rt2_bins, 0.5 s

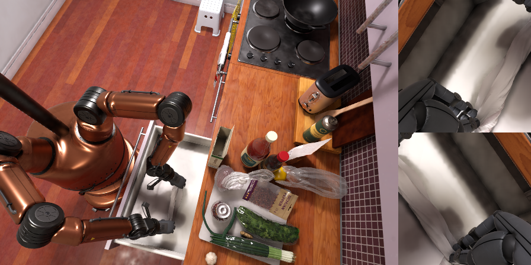R 522 188 744, 0 1 -100, 59 81 1, 0, tips 10 30 106, 15 42 105, 2 42 106, -11 39 102. L 394 311 744, 0 1 -100, -81 -59 0, 0, tips 13 -31 104, 17 -43 106, 4 -41 106, -10 -39 102. Camera 549 261 1833, -29 24 -93, 52 85 6

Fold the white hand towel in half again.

0 119 118 157 116 136 127 255 128 128 128 128 128 128 128 128 128 128 128 128 118 119 157 118 140 128 255 128 128 128 128 128 128 128 128 128 128 128 128
